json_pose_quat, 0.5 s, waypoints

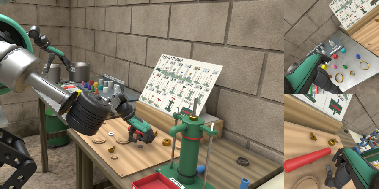R 547 -215 12, -1 -1 -100, 77 -64 0, 20, tips 17 22 106, 17 71 107, 6 43 74, -10 40 66, -21 39 59. L 384 349 242, 0 0 -100, -100 0 0, 96, tips 15 12 123, 21 -106 124, 4 -106 125, -12 -107 122, -28 -104 102. Camera -24 -956 501, 58 77 -27, 81 -59 6
{"right": {"position": [0.547, -0.215, 0.012], "rotation": [0.002, 0.904, 0.426, -0.007], "gripper": 0.020, "thumb": [0.017, 0.022, 0.106], "index": [0.017, 0.071, 0.107], "middle": [0.006, 0.043, 0.074], "ring": [-0.010, 0.040, 0.066], "little": [-0.021, 0.039, 0.059]}, "left": {"position": [0.384, 0.349, 0.242], "rotation": [0.000, 0.707, -0.707, 0.000], "gripper": 0.096, "thumb": [0.015, 0.012, 0.123], "index": [0.021, -0.106, 0.124], "middle": [0.004, -0.106, 0.125], "ring": [-0.012, -0.107, 0.122], "little": [-0.028, -0.104, 0.102]}}

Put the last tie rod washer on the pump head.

{"right": {"position": [0.547, -0.216, -0.005], "middle": [0.006, 0.043, 0.073]}, "left": {"rotation": [0.000, 0.708, -0.707, 0.000]}}
